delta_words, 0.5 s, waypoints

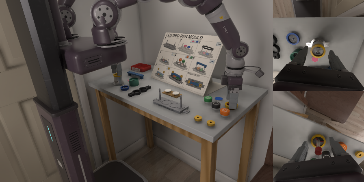R 363 420 764, -1 100 0, -28 0 -96, 72. L -160 372 1176, 1 100 0, -50 0 87, 70. Base. Camera 449, -4 40 92, 99 10 0

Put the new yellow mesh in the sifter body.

R down 10 near 1 tipaway 0 L down 8 near 1 tipaway 0
